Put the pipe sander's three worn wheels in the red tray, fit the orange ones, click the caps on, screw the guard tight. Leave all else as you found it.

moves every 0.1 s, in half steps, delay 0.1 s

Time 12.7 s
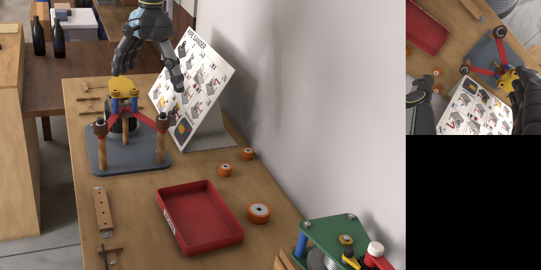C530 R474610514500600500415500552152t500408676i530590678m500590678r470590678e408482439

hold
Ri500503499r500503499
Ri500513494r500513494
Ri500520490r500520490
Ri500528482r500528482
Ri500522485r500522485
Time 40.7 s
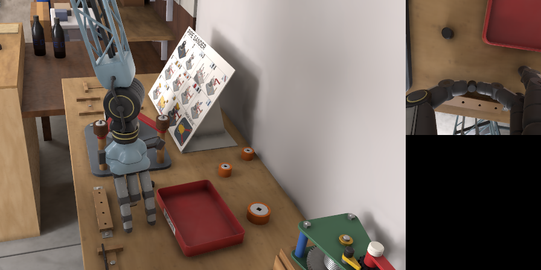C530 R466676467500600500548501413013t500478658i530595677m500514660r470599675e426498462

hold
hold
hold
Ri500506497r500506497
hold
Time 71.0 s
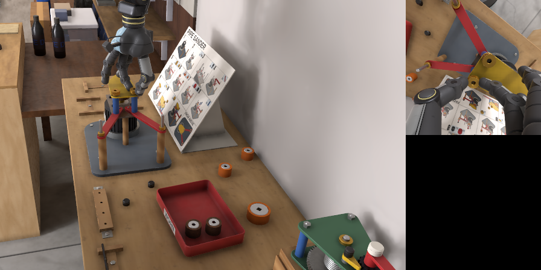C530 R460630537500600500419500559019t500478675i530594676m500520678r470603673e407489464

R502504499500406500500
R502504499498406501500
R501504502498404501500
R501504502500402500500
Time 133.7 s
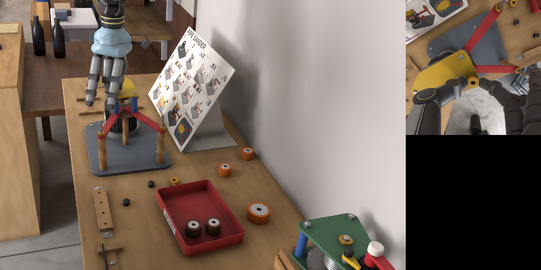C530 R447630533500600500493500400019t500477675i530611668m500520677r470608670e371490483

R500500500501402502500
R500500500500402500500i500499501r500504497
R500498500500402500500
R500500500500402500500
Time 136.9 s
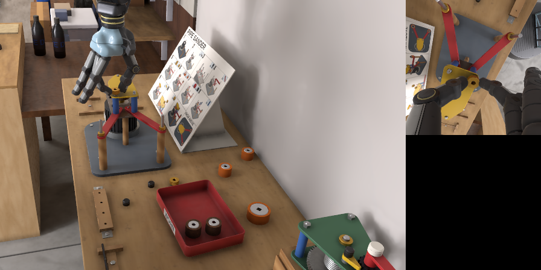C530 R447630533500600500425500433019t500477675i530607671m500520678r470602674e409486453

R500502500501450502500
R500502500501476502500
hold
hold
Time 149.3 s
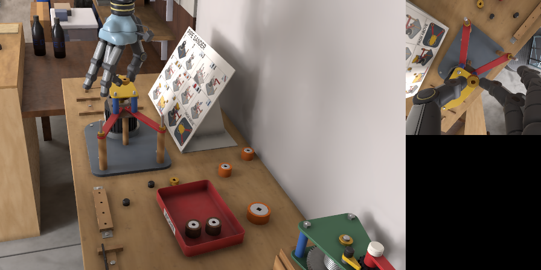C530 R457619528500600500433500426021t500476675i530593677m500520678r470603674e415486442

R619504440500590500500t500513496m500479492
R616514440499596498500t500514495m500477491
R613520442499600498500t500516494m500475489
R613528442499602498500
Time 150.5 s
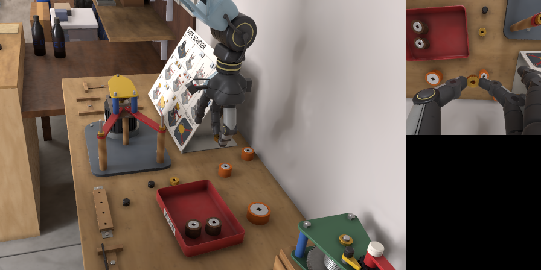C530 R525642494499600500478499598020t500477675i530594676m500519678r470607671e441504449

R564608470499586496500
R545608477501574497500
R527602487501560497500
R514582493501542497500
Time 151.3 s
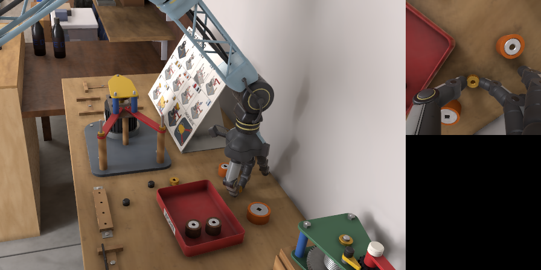C530 R538675487500600500551500586020t500477675i530594676m500519678r470607671e458527461

R498508501t500508497i500499500m500487495
Rt500507498m500489496
R498504501t500509497i500501500m500486495
Rt500511497i500501500m500483494
Rt500505498m500491497
R498502501t500500499i500499500m500499500r500501500
Rt500499500m500501500
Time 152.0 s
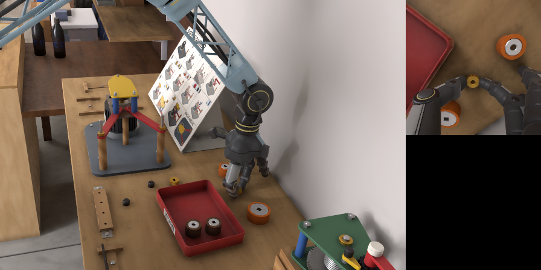C530 R538676487500600500551500586021t500476675i530594676m500520678r470607671e458528461

Ri500499500
Rt500499500m500502500
Ri500502499m500502500
R498492501t500495500i500506498m500507500r500502499
R498474501t500489500i500518491m500512500r500510493
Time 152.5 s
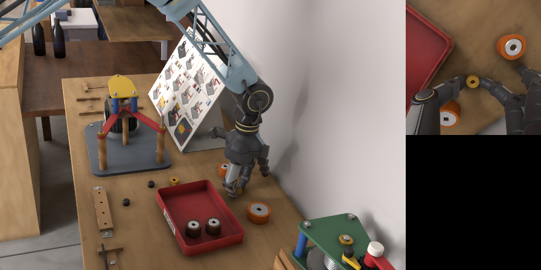C530 R538676487500600500551500586024t500474675i530593676m500522677r470607671e458528461

R500456500t500487500i500520489m500514500r500512491
R500450500t500487500i500519488m500512500r500507494
R500462500t500493500i500515489r500505496
Ri500510492r500505496
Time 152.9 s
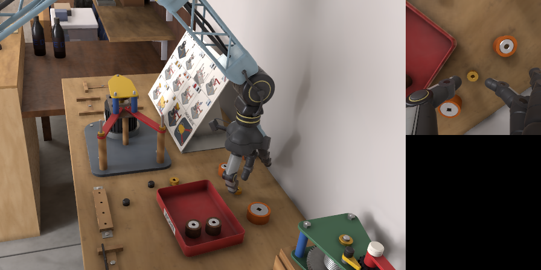C530 R538668488500600500551500586049t500463675i530613666m500535678r470615665e456523460

R500496500i500506494
Ri500503497r500505496
Ri500502498r500505495
Rt500497502i500500501m500503502r500502498
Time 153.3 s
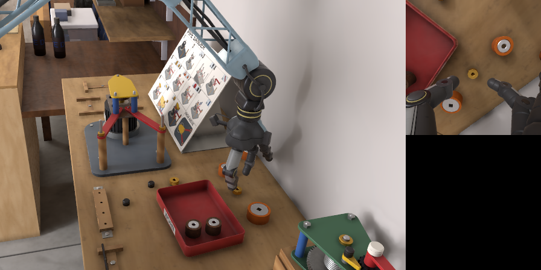C530 R538666488500600500551500586056t500460675i530623658m500539678r470620661e455522460

Rt500484505i500492507m500515504r500494504
Rt500466505i500479515m500533504r500484511
Rt500455500i500471518m500539500r500476513
Ri500474514m500537496r500481509
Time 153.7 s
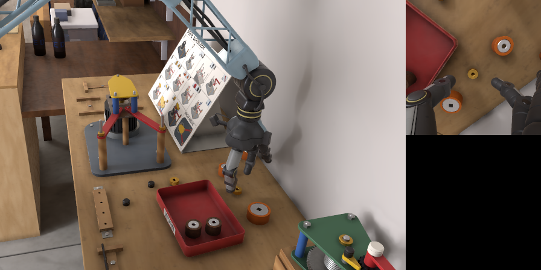C530 R538666488500600500551500586084t500446680i530616664m500553682r470611668e455522460

Rt500479496r500489504
Rt500487496r500496501
Rm500504499r500498501
Rt500495498
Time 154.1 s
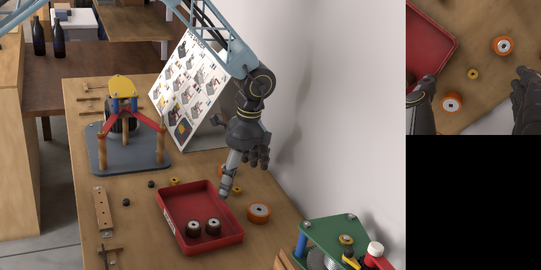C530 R538666488500600500551500586152t500412678i530591677m500589678r470592677e455522460

R495490503500496500500t500502499i500496500m500496500r500495500
R487472509500488500500t500507500i500492500m500492500r500493500
R468452521502476499500t500509500i500490500m500490500r500491500
R448436537502462499500t500510500i500490500m500490500r500490500
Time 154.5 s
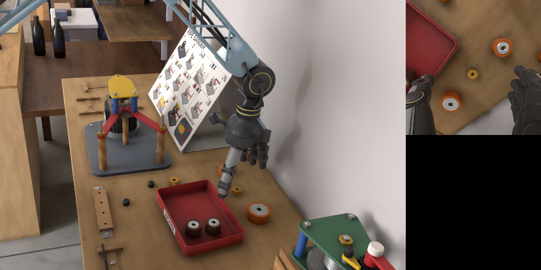C530 R537664488500600500548500588151t500411676i530586678m500586678r470586678e454520459

R429430549500450500500t500509500i500490500m500490500r500490500
R419430559500440500500t500508500i500489500m500489500r500489500
R413432560501432502500t500507500i500489500m500489500r500489500
R411434561501428502500t500506499i500489500m500489500r500489500
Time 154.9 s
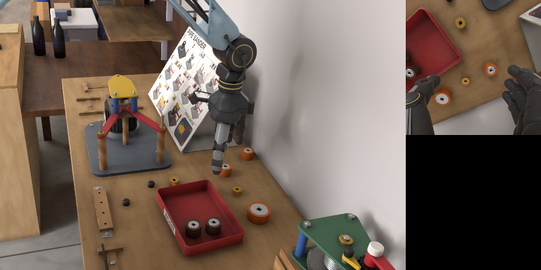C530 R524651498501600501516499599128t500422677i530573678m500573678r470574678e443509457

R411438564499424503500t500507499i500489500m500489500r500489500
R407442566499420503500t500507499i500495500m500491500r500490500
R407444566499418503500t500508500i500495500m500496500r500496500
R407446566502416503500t500509500i500496500m500497500r500496500
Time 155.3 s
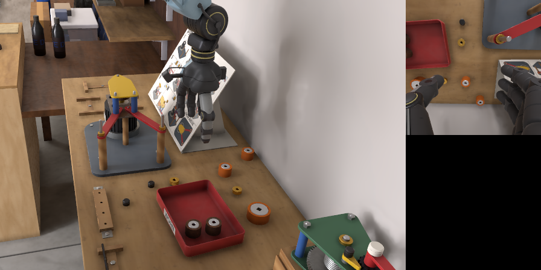C530 R505638510500600501462499593107t500430676i530561678m500560678r470561678e432499454

R406450568502416503500t500504500i500499500m500500499r500500499
R404452569499418503500t500503500i500497500m500496500r500496500
R402456570499420503500t500499500i500498500m500499500r500499500
R402460573499422503500t500503500
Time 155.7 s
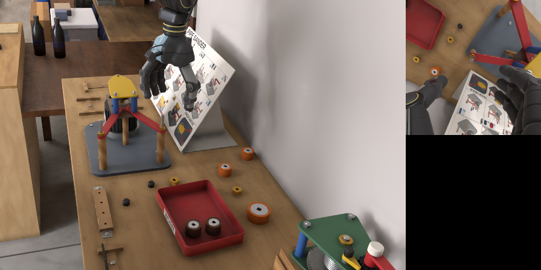C530 R485627524499600501417498555099t500436676i530559678m500558678r470558678e423493451

R402468570501424504500t500504500m500499500r500499500
R399474572501430504500t500512500i500495500m500495500r500495500
R402490570501436502500t500504500i500499500m500501500r500501500
R409512565501444502500i500501500m500501500r500501500
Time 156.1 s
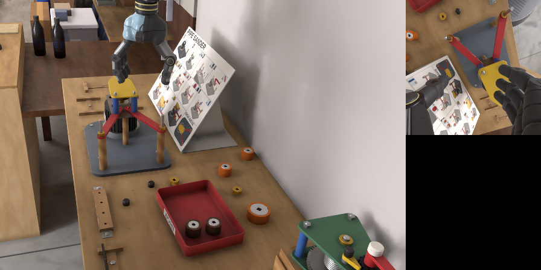C530 R465620538497600500400497504093t500440676i530556678m500555678r470556678e418490453

R428534550499456503500
R458546530499468503500m500501500
R482538512501482502500
R497518502
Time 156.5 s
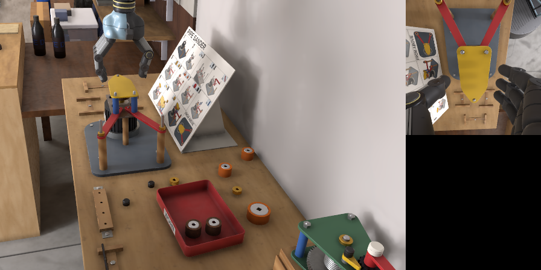C530 R450625549497600498405496470091t500442676i530557678m500556678r470556678e420493459

hold
R500500500
hold
R500508500t500503500i500496500m500497500r500497500
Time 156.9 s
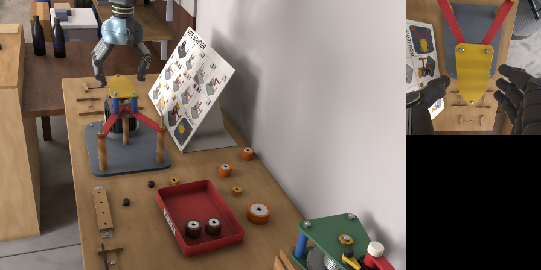C530 R449628549496600499405496468092t500442676i530557678m500556678r470556678e421494459

R499520498t500507500i500493500m500493500r500493500
R501532497t500510500i500490500m500490500r500490500
R501534497t500511500i500489500m500488500r500488500
R499526498t500511500i500489500m500489500r500489500
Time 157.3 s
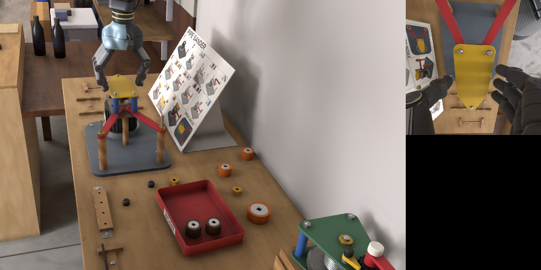C530 R449632549496600499405496468078t500448676i530549678m500549678r470549678e422495461

R500514500t500503500i500499500m500499500r500499500
Rt500506499i500497500m500499500r500500499
Rt500510498i500496499m500497499r500498499
R500502500i500494499m500495499
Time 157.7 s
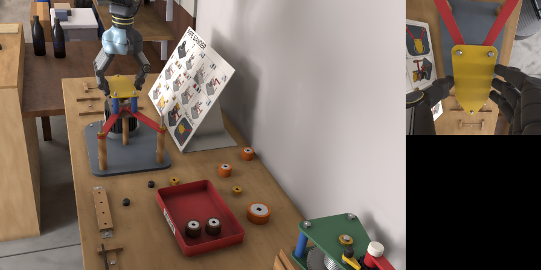C530 R449635549496600499405496468072t500452676i530547678m500546678r470545678e423496462

Rt500511499i500492499m500493499r500494500
Ri500491500
Rr500494500
R500496500
R500490500
R500484500
R500480500
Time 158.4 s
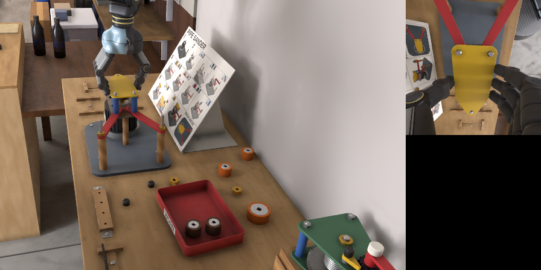C530 R449634549496600499405496468070t500452676i530546678m500545678r470544678e423496462

R500480500
R500476500
R500478500
hold
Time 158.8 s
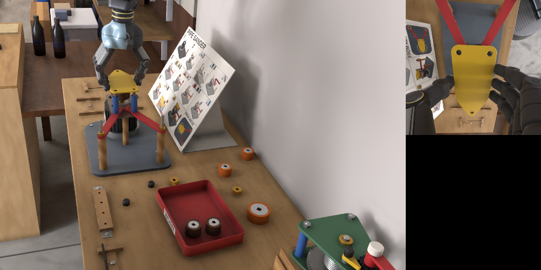C530 R449630549496600499405496468070t500452676i530546678m500545678r470544678e421494460

hold
hold
R489482502
R473468506
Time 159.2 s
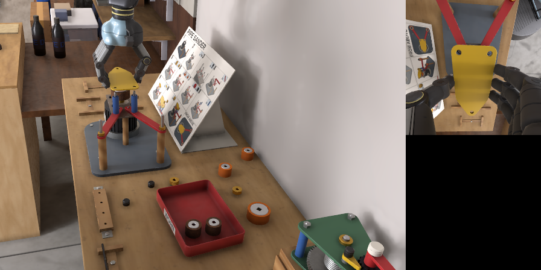C530 R449628549496600499405496468070t500452676i530546678m500545678r470544678e421494460

R441474515
R411498525
R395524541
R397542551
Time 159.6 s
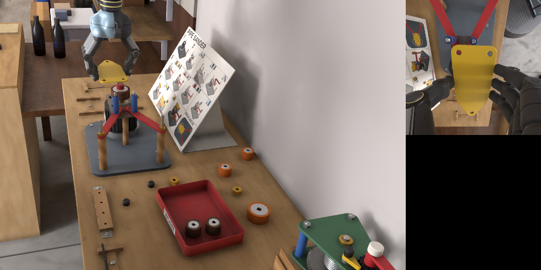C530 R438625552496600499405496468070t500452676i530546678m500545678r470544678e415491460

R410558563
R424568570
R441574580
R453576589
